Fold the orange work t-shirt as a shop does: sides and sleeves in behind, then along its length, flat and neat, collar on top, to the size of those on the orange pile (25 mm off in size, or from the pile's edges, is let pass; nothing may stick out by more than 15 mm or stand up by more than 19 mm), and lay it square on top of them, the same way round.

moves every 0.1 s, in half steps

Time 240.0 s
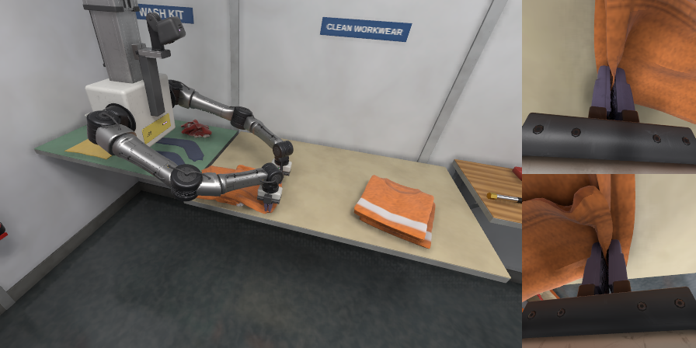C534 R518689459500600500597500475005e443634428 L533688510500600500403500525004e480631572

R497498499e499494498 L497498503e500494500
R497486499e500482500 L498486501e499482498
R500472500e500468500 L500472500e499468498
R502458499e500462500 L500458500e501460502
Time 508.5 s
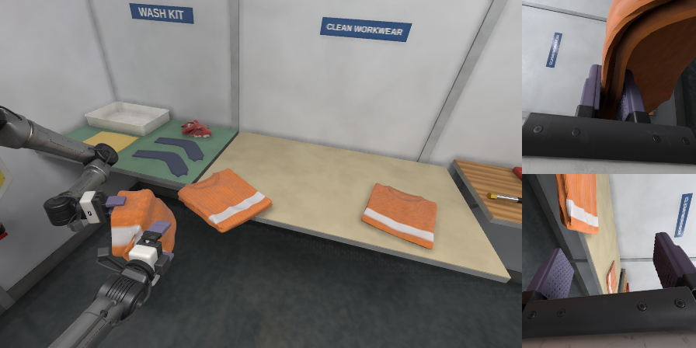C534 R444636368517516597503401516094e422595250 L399642406598500521500600500020e341645477

hold
R500496500 L500496500
R500486500e501484502 L500486500e502486499
R500472500e501468502 L500470500e502470499
R500458500e500460500 L500458500e500460500
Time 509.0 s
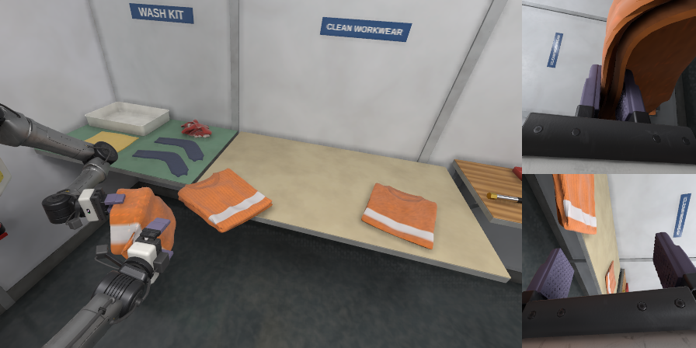C534 R444632368517516597503401516094e422591250 L399639406598500521500600500020e341642477

R500450500e498456496 L500448500e502458499
R500450500e499456498 L500450500e502458499
R500456500e500460500 L500458500e502460499
R500462500e500462500 L500462500e500462500
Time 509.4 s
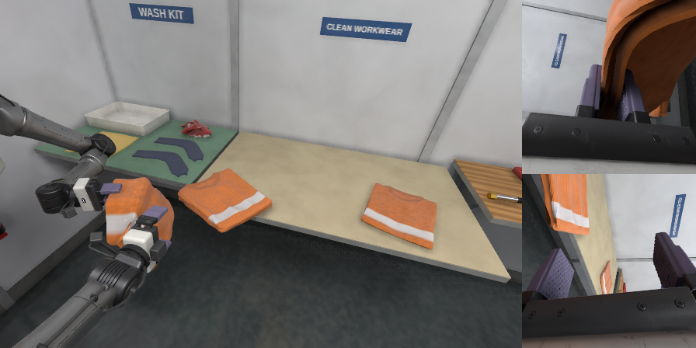C534 R444622368517516597503401516094e422582249 L399628406598500521500600500020e341633477

R500462500e500462500 L500462500e500462500
R500464500e501462502 L500462500e500462500
R500462500e501462502 L500462500e500462500
R500464500e501464502 L500464500e500462500
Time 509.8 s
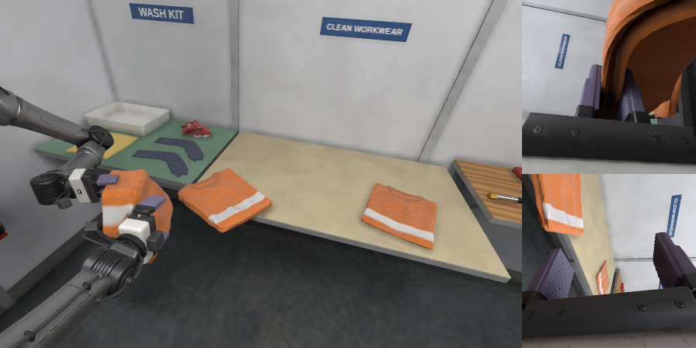C534 R444614368517516597503401516094e422574249 L399620406598500521500600500020e341624477

R500462500e500464500 L500462500e500462500
R500468500e501464502 L500468500e497462499
R500480500e503472505 L500480500e496468500
hold
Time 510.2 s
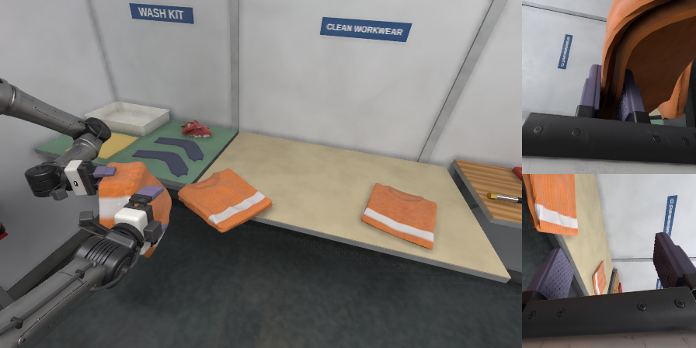C534 R444607368517516597503401516094e422566249 L399613406598500521500600500020e341616477

hold
hold
R500498500
hold
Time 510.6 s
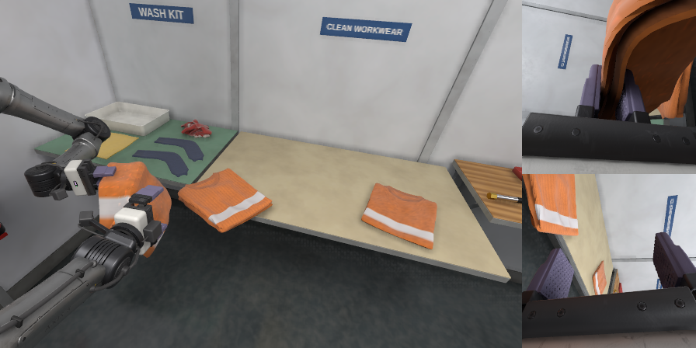C534 R444607368517516597503401516094e422566250 L399613406598500521500600500020e341616477

L505496502
L514490507504502500500
L523486512507502501500
L528484513509502500500
